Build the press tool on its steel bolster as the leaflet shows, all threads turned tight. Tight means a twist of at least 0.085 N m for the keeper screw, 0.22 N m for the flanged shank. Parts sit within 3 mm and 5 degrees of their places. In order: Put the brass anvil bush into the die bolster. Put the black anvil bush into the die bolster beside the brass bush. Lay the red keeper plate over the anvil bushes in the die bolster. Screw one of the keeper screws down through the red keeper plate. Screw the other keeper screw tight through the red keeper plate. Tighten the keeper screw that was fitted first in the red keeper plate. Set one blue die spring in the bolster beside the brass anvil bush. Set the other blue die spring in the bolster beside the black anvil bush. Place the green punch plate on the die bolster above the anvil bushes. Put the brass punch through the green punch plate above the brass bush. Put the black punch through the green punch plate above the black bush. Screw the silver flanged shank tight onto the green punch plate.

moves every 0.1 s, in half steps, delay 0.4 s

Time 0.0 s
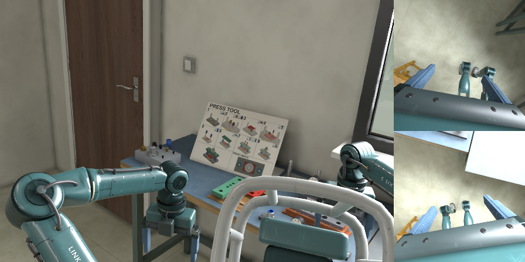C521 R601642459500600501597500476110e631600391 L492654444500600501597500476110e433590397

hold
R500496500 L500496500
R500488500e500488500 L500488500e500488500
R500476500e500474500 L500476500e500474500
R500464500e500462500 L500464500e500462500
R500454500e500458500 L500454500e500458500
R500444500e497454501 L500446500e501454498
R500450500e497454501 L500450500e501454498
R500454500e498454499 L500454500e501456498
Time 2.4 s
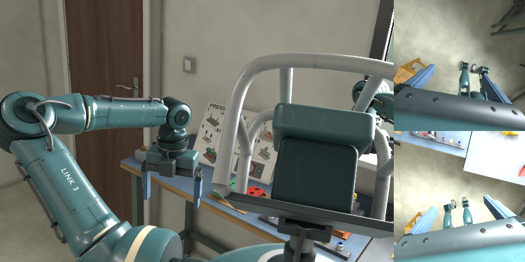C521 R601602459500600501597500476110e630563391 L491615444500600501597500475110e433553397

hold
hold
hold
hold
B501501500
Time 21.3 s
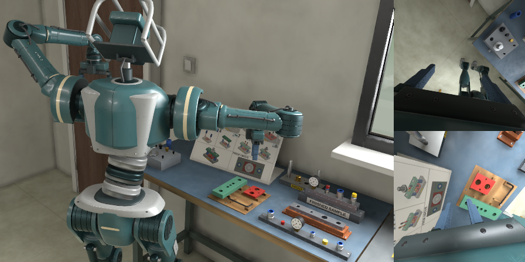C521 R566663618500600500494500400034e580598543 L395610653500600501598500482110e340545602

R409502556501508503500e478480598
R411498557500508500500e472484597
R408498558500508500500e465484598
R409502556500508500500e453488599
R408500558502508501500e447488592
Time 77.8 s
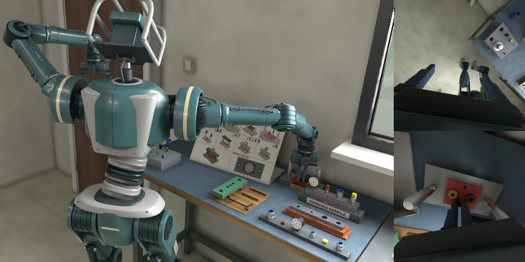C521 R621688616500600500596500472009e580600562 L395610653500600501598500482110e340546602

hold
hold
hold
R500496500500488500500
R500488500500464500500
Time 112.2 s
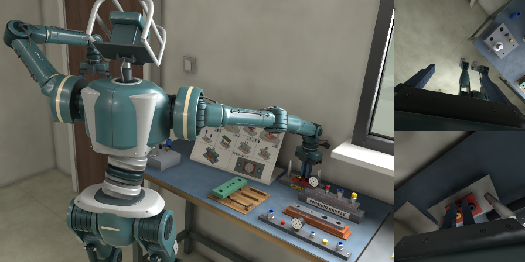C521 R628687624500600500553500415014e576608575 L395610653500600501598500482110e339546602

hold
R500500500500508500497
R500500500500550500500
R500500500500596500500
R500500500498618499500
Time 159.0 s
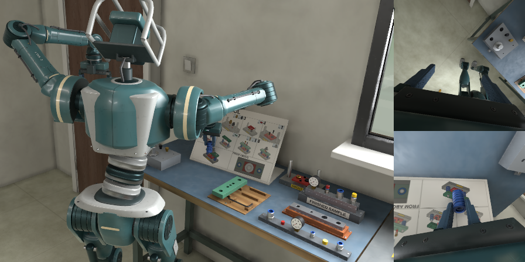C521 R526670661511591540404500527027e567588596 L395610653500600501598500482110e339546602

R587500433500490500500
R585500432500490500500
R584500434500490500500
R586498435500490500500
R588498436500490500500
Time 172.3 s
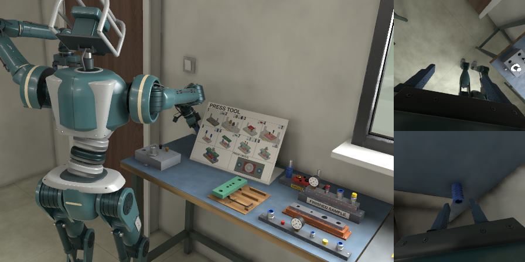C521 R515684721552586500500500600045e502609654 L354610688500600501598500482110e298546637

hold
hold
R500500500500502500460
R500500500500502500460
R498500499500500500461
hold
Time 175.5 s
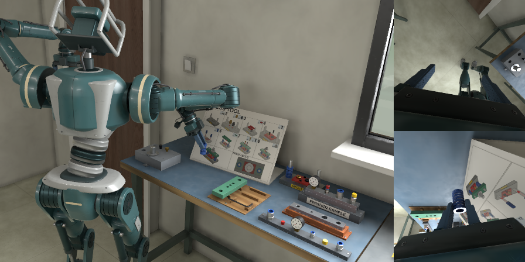C521 R519671654548586484532500595027e536597612 L354610688500600501598500482110e298546637

R570496445500508500500
R557496454500506500500
R543496465498504499500
R525498481
R510498494
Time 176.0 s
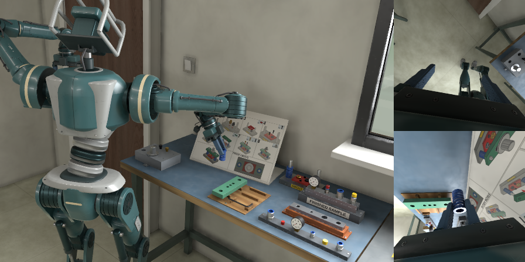C521 R540670637547586480540500592027e539598585 L354610688500600501598500482110e298546637

hold
hold
hold
hold
R497500501
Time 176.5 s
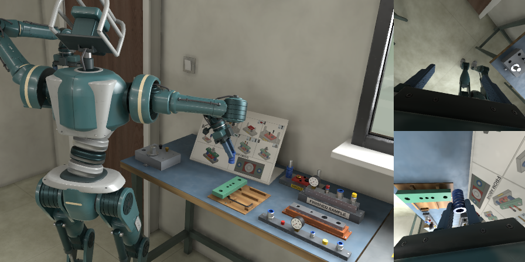C521 R548669631546586478542501591027e538599574 L354610688500600501598500482110e298546637

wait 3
B499498500
B497494500
R500500500 B494489500
B490483500
B486478500
B484473500
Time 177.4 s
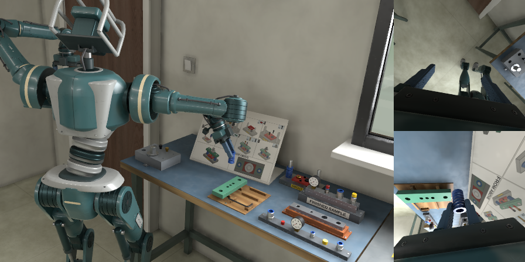C521 R548669631546586478542500591027e538599574 L354610688500600501598500482110e299546637

B482469500
B481466500
B479464500
B479463500
B479463500
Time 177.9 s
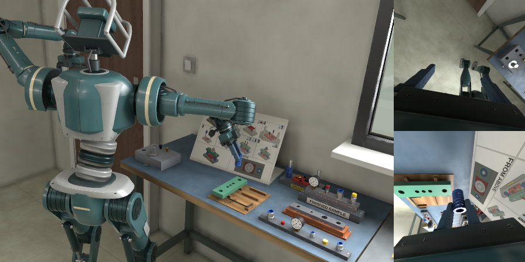C521 R556669624547586478542500591027e547599567 L362610681500600501598500482110e307546630

B479464500
B480467500
B482470500
B485474500
B488478500
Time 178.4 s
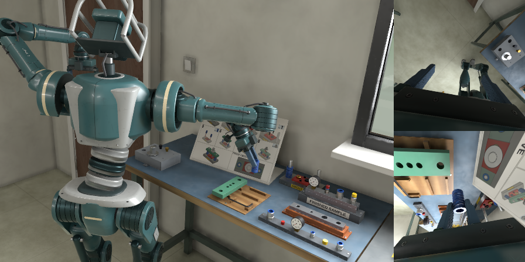C521 R572669610546586478542500591027e563599553 L379610667500600501598500482110e323546616

B491484500
B494489500
hold
hold
hold
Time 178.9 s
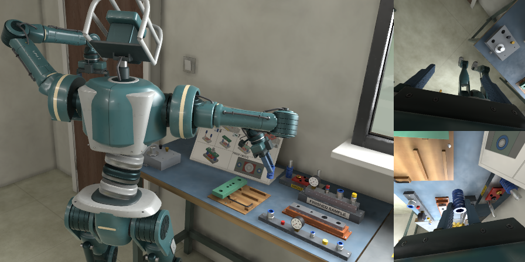C521 R586669599546586478542500591027e577599542 L393610655500600501598500482110e337546605

hold
hold
R520492505500502500500
R541484513
R563476521500506500500
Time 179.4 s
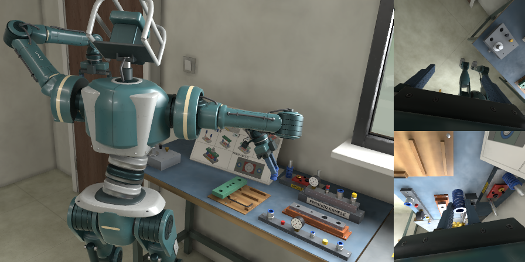C521 R588669597546586478542500591027e579599540 L395610653500600501598500482110e339546603

R578470526501508498500
R589464527501508498500
R594462527501508498500
R596460526500510500500
R597460524500510500500
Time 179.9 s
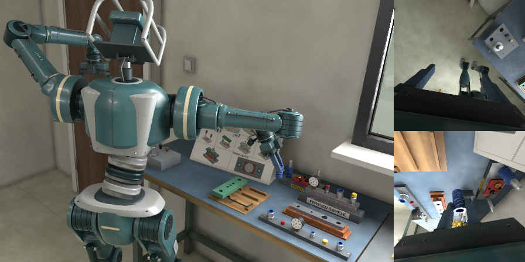C521 R596666599546586477544501590027e579598540 L395610653500600501598500482110e339546603

R597462519501510498500
R595468514501510498500
R579494511501508498500
R558524508
R533538505499502497500
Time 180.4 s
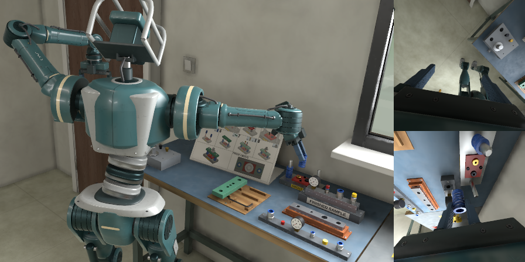C521 R620657606543586473552501585027e580597548 L395610653500600501598500482110e339546603

R513538502
R500524500
hold
hold
hold
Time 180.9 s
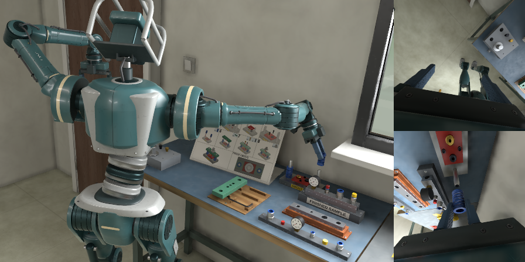C521 R638657608542586471557500582027e580597559 L395610653500600501598500482110e339546603

hold
R500504500
R497510501e500494504 Le500500500
R497514501
R499518502
R500530500
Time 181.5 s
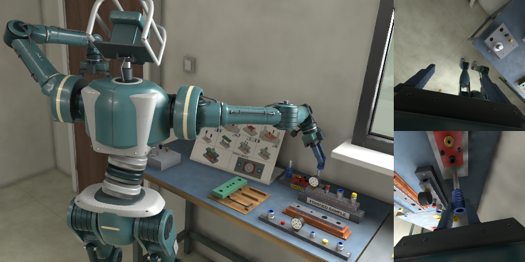C521 R638660608542586470557500582027e580598560 L395610653500600501598500482110e339546603

R500540500
R500554500
R498564499
R498564499
R500554500
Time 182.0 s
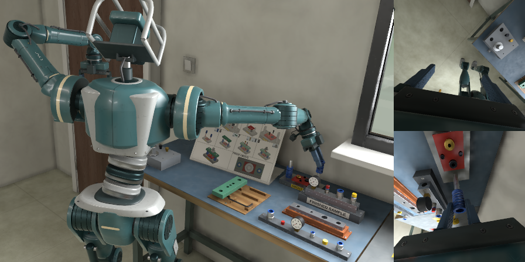C521 R638666608542586470557500582027e580598561 L395610653500600501598500482110e339546603

R500538500
R499522502
R500510500
hold
hold
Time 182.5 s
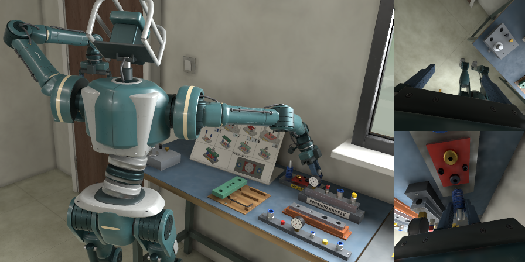C521 R638681608542586470557500582027e579602566 L395610653500600501598500482110e339546603

hold
R500502500500500500540
R500502500500500500540
R500502500500500500540
R499500502500500500533
hold
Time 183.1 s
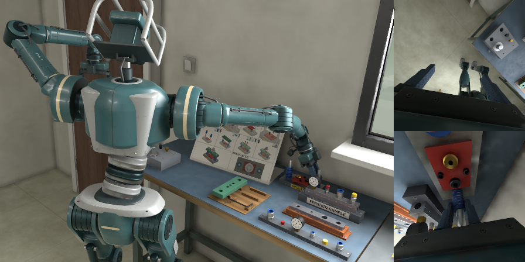C521 R638683608542586470557500582027e579603568 L395610653500600501598500482110e339546603

hold
hold
hold
hold
hold
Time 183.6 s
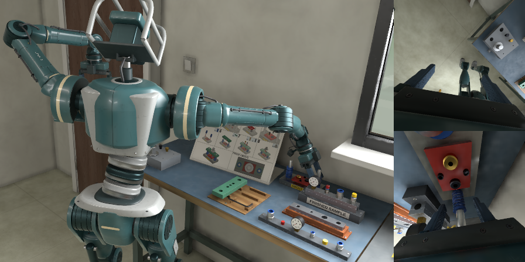C521 R638683608543585470557500582068e579603568 L395610653500600501598500482110e339546603

R500488500
R500466500
R498438499502500501500
R496414498501498503500
R471426500502488505500
R428464502505472509500
R398500500506460512500
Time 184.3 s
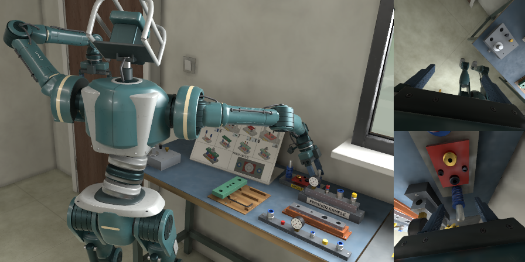C521 R638679609543586471557500582070e579602566 L395610653500600501598500482110e339546603

R389520501506454516500
R386528502506450520500
R385530501503446521500
R382530497503444521500
R381528494500444522500
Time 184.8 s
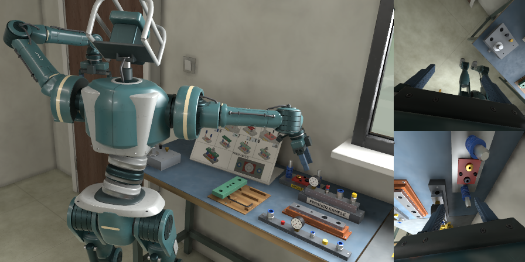C521 R622667609542589483538500592070e580598550 L395610653500600501598500482110e339546603

R381522490498442523500e492506465 Le500500500
R383516486496442522500
R382512484494444522500
R382510477492444523500
R385508476491446520500
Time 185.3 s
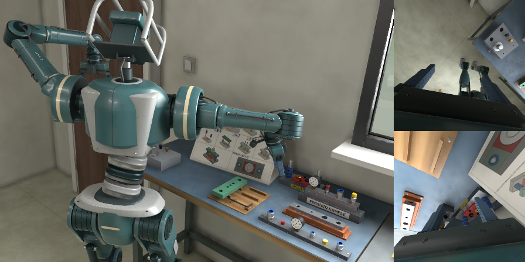C521 R592674608528596503490500599070e579598537 L395610653500600501598500482110e339546603

R385508476490450517500
R394512476489456515500
R408518479490464511500
R434526484494474508500
R464534492496484505500
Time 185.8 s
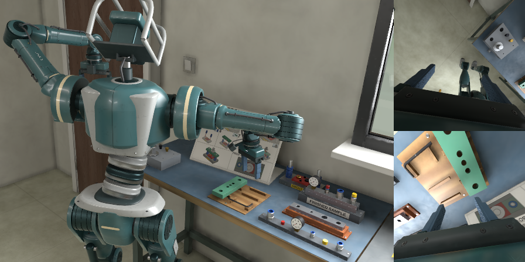C521 R562677603508599506443500582070e577598532 L395610653500600501598500482110e339546603

R486528496
R496516498499498502500
R500504500
hold
hold
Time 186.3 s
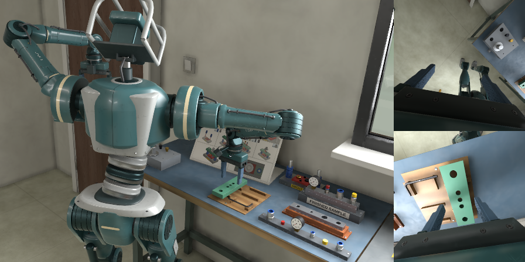C521 R544683600501600500423500564070e579599540 L395610653500600501598500482110e339546603

hold
R501510503
R501522503
R501532503
R500534500
R500526500
R500512500
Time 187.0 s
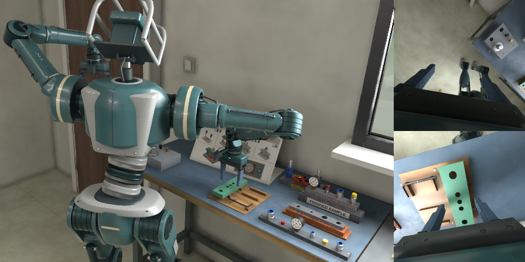C521 R544685600500600500423500564070e579599541 L395610653500600501598500482110e339546603

R500504500
hold
hold
hold
R500500500500500500460
